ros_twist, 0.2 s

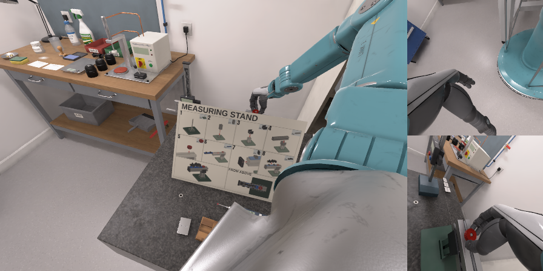R 335 -671 1007, -1 0 -100, 87 -49 0, 23, tips 13 28 124, 21 67 125, 4 64 124. L 9 325 582, -47 0 -88, -88 0 47, 96, tips 15 12 123, 21 -106 124, 4 -106 125. Base. Head -48 45. Camera 90 -60 1477, 47 -53 -71, -74 -67 0

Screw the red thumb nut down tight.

right_twist: {linear: {x: 0.003, y: 0.004, z: 0.000}, angular: {x: -0.01, y: -0.01, z: -1.42}}
right_gripper: {position: 0.008}
right_thumb: {thumb_x: 0.000, thumb_y: 0.000, thumb_z: 0.000}
right_index: {index_x: 0.000, index_y: 0.000, index_z: 0.000}
right_middle: {middle_x: 0.000, middle_y: 0.000, middle_z: 0.000}
left_twist: {linear: {x: 0.000, y: 0.000, z: 0.000}, angular: {x: 0.00, y: 0.00, z: 0.00}}
left_gripper: {position: 0.096}
left_thumb: {thumb_x: 0.000, thumb_y: 0.000, thumb_z: 0.000}
left_index: {index_x: 0.000, index_y: 0.000, index_z: 0.000}
left_middle: {middle_x: 0.000, middle_y: 0.000, middle_z: 0.000}
cmd_vel: {linear: {x: 0.000, y: 0.000}, angular: {z: 0.00}}
head: {pan: 0.00, tilt: 0.00}
